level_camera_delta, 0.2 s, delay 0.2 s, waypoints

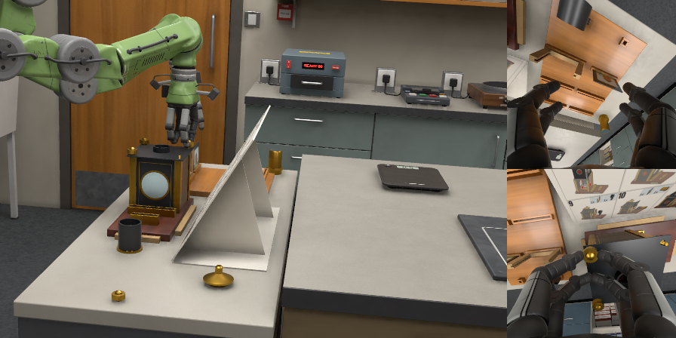R -157 374 1699, 0 100 0, -21 0 -98, 18, tips 19 -18 146, 18 16 146, -18 6 142, -18 -6 142. L -156 372 1927, 19 98 6, -30 0 95, 93, tips 18 54 147, 18 -54 146, -18 -54 147, -18 54 147. Base. Camera 543, 1 25 97, 100 -6 0

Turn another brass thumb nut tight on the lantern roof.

R505499507500556500486t500515494i500481492m500492496r500508496 L500500499500500500501t500500500i500500500m500500500r500500500 B500500500
